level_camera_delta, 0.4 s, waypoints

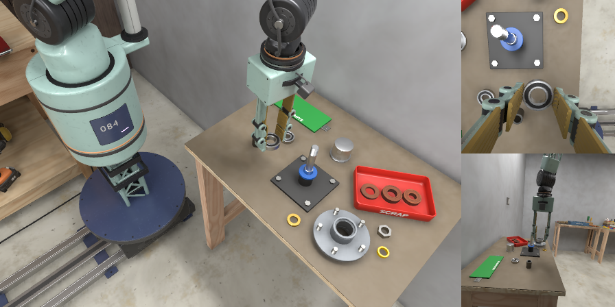R 103 645 574, 0 100 0, -84 0 -54, 50. Base. Camera 805, 0 78 63, 100 0 0

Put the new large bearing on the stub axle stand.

R582440472500500500491 B500500500
